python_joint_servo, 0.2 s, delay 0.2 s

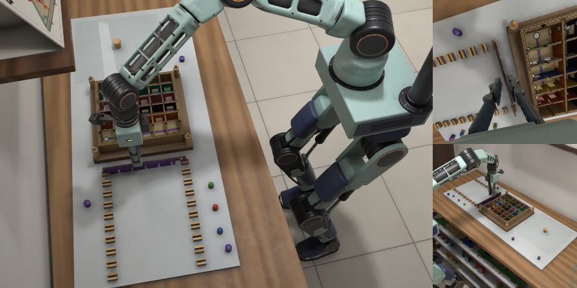R joints 18 66 42 68 -44 62 -150, 656 41 77, 0 0 -100, -5 -100 0, 20. Torso joints 383. Base. Camera 602 793 1231, -12 -54 -83, -97 22 0
arm.servo_j([0.313, 1.152, 0.738, 1.185, -0.774, 1.079, -2.616])
arm.gripper.move(0.020)
torso.move(0.383)
base.move(0.000, 0.000, 0.000)

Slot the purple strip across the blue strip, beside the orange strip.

arm.servo_j([0.299, 1.198, 0.714, 1.175, -0.793, 1.034, -2.607])
arm.gripper.move(0.000)
